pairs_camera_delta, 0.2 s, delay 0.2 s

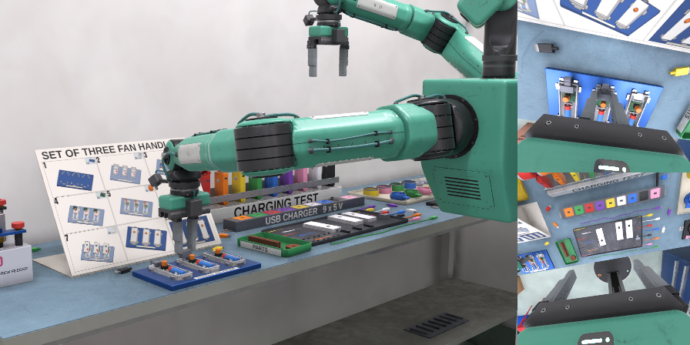R 188 -272 1928, 0 99 15, 73 -10 67, 110. L -166 167 1603, 0 99 15, 74 -10 67, 25. Base. Camera 1255, 0 -99 -15

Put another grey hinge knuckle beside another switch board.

R: position x=+0 y=+0 z=+0 rotation rx=+0.1 ry=+0.0 rz=+0.1 | L: position x=+1 y=+0 z=+1 grip=-5 | base forward=+0 left=+0 turn_left=+0.0
